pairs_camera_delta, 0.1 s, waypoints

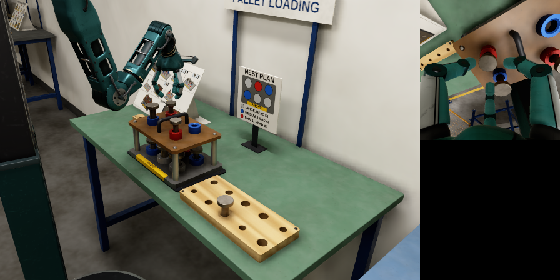R -145 -175 1339, -1 89 45, -30 42 -86, 53, tips 0 -35 152, 30 17 152, -30 17 152. Base. Camera 1511, 1 -90 -45

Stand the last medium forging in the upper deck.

position x=+26 y=+8 z=-36 rotation rx=-0.4 ry=-0.1 rz=+0.5 grip=+4 thumb thumb_x=+0 thumb_y=-2 thumb_z=+1 index index_x=+2 index_y=+1 index_z=+1 middle middle_x=-2 middle_y=+1 middle_z=+1 | base forward=+0 left=+0 turn_left=+0.0
